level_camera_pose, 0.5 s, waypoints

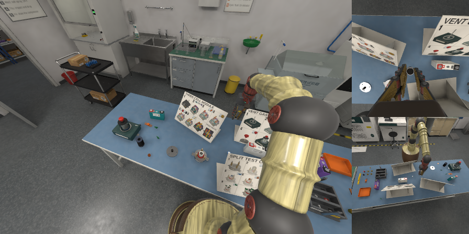R 421 612 547, 1 100 0, 95 0 -30, 22. Base. Camera 918, 0 75 66, 100 0 0
R605653387501600500595500470022 B500500500

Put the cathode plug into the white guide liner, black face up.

R571675362500600500598500481012
